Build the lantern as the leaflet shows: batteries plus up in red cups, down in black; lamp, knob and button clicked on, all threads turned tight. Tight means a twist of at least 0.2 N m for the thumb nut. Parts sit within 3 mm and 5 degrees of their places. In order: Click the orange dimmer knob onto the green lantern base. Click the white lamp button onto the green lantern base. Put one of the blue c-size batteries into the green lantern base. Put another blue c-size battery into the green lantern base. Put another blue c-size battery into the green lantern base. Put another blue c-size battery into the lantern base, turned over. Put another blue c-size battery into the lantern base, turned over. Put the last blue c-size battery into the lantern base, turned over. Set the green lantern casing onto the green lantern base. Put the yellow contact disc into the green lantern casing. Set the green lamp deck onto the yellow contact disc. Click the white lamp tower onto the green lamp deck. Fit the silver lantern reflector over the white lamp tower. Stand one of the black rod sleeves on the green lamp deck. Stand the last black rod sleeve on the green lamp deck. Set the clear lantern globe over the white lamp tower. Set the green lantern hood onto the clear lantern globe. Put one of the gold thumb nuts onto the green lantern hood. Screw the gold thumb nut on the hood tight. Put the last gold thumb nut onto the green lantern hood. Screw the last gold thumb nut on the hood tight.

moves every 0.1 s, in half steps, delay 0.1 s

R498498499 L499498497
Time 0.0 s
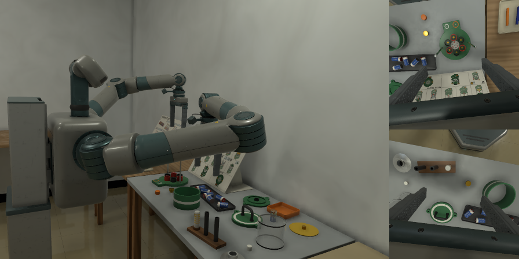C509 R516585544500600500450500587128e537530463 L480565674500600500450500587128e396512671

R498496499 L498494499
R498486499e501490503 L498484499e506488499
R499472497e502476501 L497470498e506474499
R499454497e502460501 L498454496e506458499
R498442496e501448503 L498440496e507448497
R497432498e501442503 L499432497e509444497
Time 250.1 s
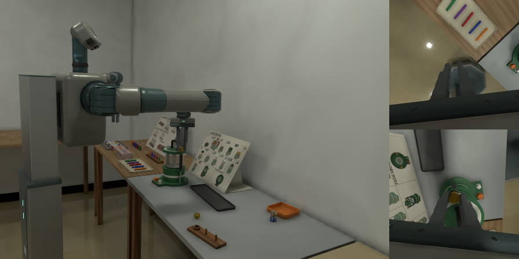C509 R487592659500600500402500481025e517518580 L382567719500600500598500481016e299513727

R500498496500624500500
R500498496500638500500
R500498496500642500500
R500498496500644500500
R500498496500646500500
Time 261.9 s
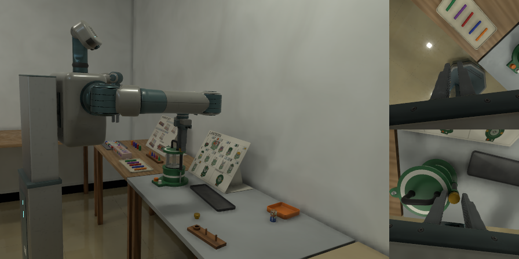C509 R487592659500600500555500416035e517520579 L382567719500600500598500481016e299513727

R498500498500354500500
R500498498500354500500
R500498496500356500500
R500498496500356500500
R500498496500356500500
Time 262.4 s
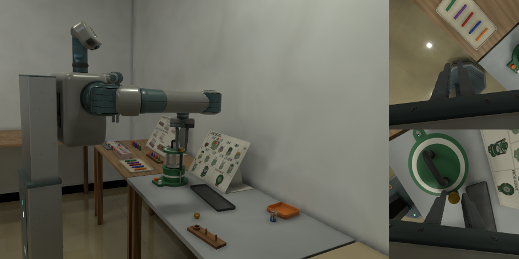C509 R487592659500600500600500505035e517519579 L382567719500600500598500481016e299513727

R500498498500356500500
R498498498500356500500
R498498498500356500500
R498498496500354500500
R500498496500354500500
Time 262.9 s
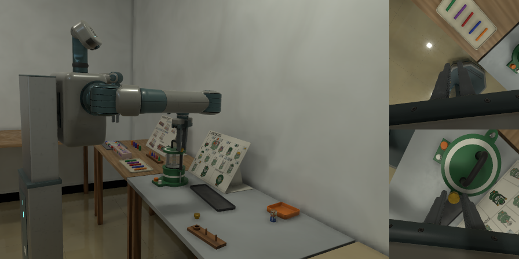C509 R487592659500600500548500588035e517520580 L382567719500600500598500481016e299513727

R500498496500356500500e500496500
R500498498500356500500
R500498498500356500500
R500500498500356500500
R500500496500356500500
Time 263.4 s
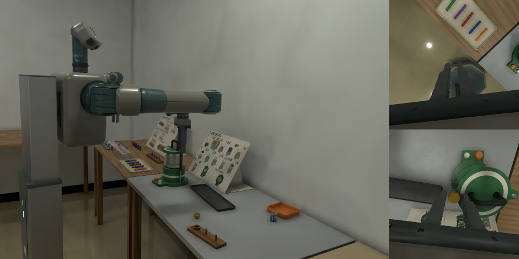C509 R487592659500600500449500586035e517519579 L382567719500600500598500481016e299513727

R500498496500356500500
R500498496500356500500
R498498498500362500465
R498498498500402500500
R498498498500456500500
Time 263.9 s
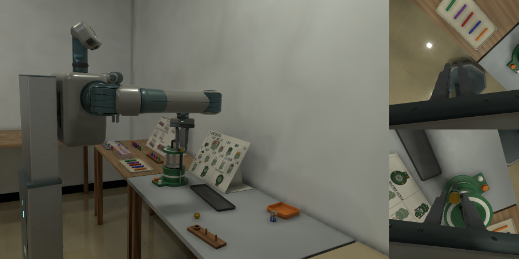C509 R487593659500600500400500501034e517519579 L382567719500600500598500481016e299513727

R500498498500530498500
R500498498500588498500e498494506
R500498498500626500500
R500498498500640500500
R500498498500644500500
